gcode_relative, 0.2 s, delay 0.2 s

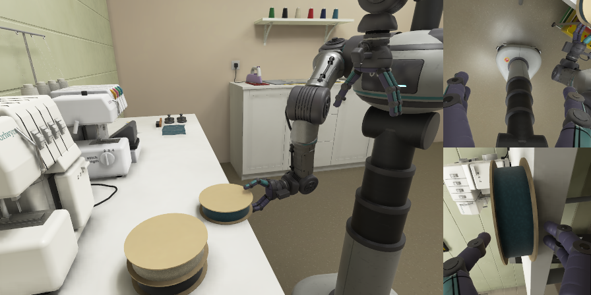R 353 -177 18, 97 -24 -9, -9 2 -100, 49, tips 0 -31 97, 8 30 97, -8 30 97. L 274 34 274, 0 0 -100, 0 -100 0, 83, tips 0 50 96, 8 -49 97, -8 -49 97. Camera 726 242 354, -54 -77 -34, -82 58 -2

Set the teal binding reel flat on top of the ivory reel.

T1 G91 G1 X0.0 Y0.1 Z-0.6 A0.0 B0.0 C0.0 S35.3
T1 M100 (thumb) 0.0 2.3 0.0
T1 M100 (index) 0.0 -3.4 0.0
T1 M100 (middle) 0.0 -3.4 0.0
